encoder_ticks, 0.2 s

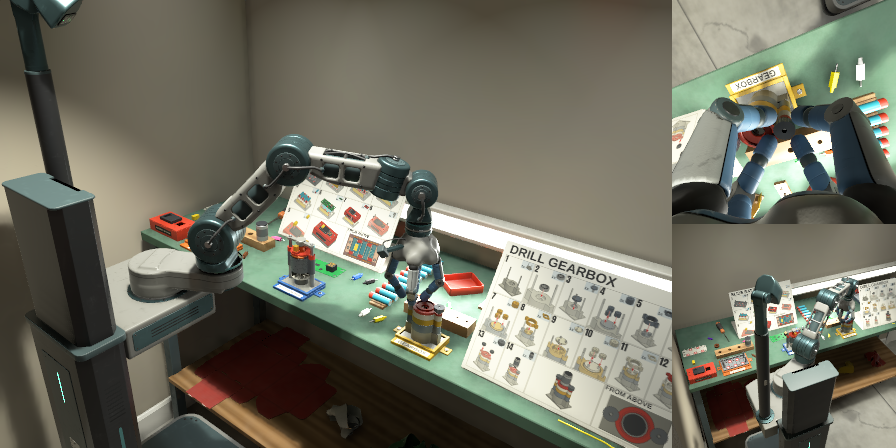R joints 61 -1 36 71 -1 73 -84, 375 -550 120, 0 0 -100, 91 41 0, 30, tips 0 -24 157, 24 0 157, 0 24 158, -25 0 157. Torso joints 577. Base. Camera -603 -1081 791, 72 56 -41, 62 -78 1
2745,2035,2456,2855,2040,2879,1096,30,0,-24,157,24,0,157,0,24,158,-25,0,157,577,0,0,2048

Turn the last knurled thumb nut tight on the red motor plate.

2781,1986,2460,2849,2038,2883,792,23,0,-19,157,20,0,157,0,19,158,-20,0,157,577,0,0,2048
